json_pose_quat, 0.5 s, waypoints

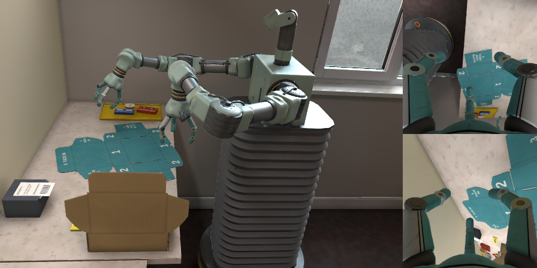R 767 -258 941, 47 15 -87, -67 70 -25, 80, tips 0 -49 147, 41 24 147, -41 24 147. L 440 195 1009, 5 0 -100, 80 61 4, 100, tips 0 58 146, 50 -29 147, -50 -29 147. Base. Camera 504 1366 1627, -12 -88 -46, -99 9 8
{"right": {"position": [0.767, -0.258, 0.941], "rotation": [0.255, -0.388, 0.885, -0.030], "gripper": 0.080, "thumb": [0.000, -0.049, 0.147], "index": [0.041, 0.024, 0.147], "middle": [-0.041, 0.024, 0.147]}, "left": {"position": [0.440, 0.195, 1.009], "rotation": [0.020, 0.444, 0.896, 0.010], "gripper": 0.100, "thumb": [0.000, 0.058, 0.146], "index": [0.050, -0.029, 0.147], "middle": [-0.050, -0.029, 0.147]}, "base": [0.000, 0.000, 0.000]}

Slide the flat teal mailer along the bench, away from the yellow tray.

{"right": {"position": [0.766, -0.263, 0.851], "rotation": [0.256, -0.388, 0.885, -0.029], "thumb": [0.000, -0.048, 0.147]}, "left": {"position": [0.545, 0.173, 0.929], "rotation": [0.081, 0.288, 0.953, 0.040], "gripper": 0.101, "thumb": [0.000, 0.059, 0.147], "index": [0.051, -0.029, 0.147], "middle": [-0.051, -0.029, 0.147]}}
